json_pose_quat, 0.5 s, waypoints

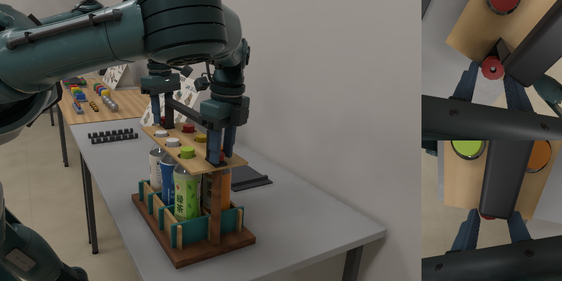R 447 -208 989, -2 6 -100, 91 42 0, 36. L 434 112 988, 3 -6 -100, -91 -42 0, 36. Base. Camera 107 -806 1262, 44 83 -33, 89 -46 2
{"right": {"position": [0.447, -0.208, 0.989], "rotation": [0.027, -0.538, -0.842, -0.019], "gripper": 0.036}, "left": {"position": [0.434, 0.112, 0.988], "rotation": [0.018, 0.843, -0.536, 0.027], "gripper": 0.036}, "base": [0.000, 0.000, 0.000]}

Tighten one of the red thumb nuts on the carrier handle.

{"right": {"position": [0.448, -0.207, 0.989], "rotation": [0.029, -0.481, -0.876, -0.017], "gripper": 0.026}, "left": {"position": [0.434, 0.111, 0.988], "rotation": [0.015, 0.877, -0.480, 0.028], "gripper": 0.025}}
